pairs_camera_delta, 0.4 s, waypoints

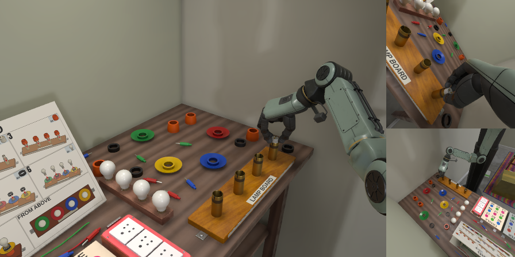R 260 27 986, 9 73 67, -92 -20 33, 16, tips 19 37 149, 31 71 150, 8 74 150, -13 52 67. Base. Camera 1447, 1 -88 -48

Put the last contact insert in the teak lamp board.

position x=+0 y=+0 z=+0 grip=+14 thumb thumb_x=+0 thumb_y=-6 thumb_z=+0 index index_x=+0 index_y=+11 index_z=+0 middle middle_x=+0 middle_y=+6 middle_z=+0 ring ring_x=+0 ring_y=-3 ring_z=+8 | base forward=+0 left=+0 turn_left=+0.0
